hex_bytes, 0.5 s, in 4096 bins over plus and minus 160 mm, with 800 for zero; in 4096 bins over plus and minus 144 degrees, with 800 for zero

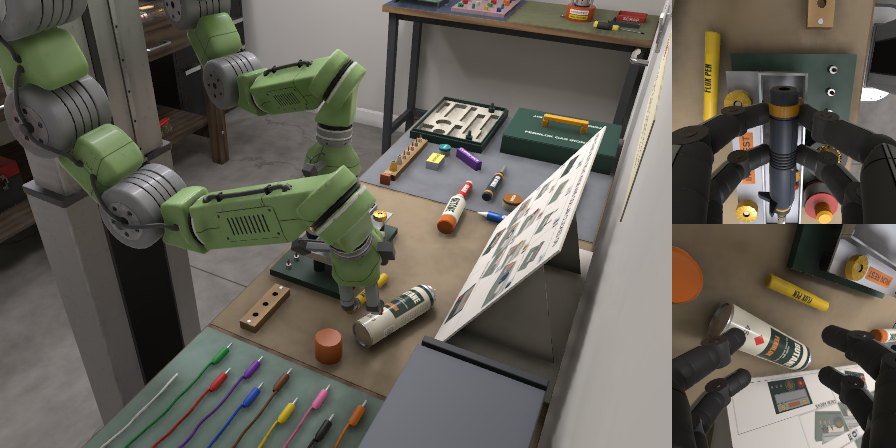R 55 578 704, 21 85 48, 12 -51 85, 57, tips 18 -36 147, 18 37 147, -18 36 147, -18 -36 146. L -9 575 870, -5 99 -9, -87 0 49, 15, tips 18 15 145, 18 -16 145, -18 -16 145, -18 15 145. Base. Camera 1551, 0 56 83, 100 -1 0

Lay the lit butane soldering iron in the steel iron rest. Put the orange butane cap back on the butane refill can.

8026D19538E58675BF8BD8008008008008008008008008008008008008037FF7FC800800800FEE800800800800800800800800800800800800800800800
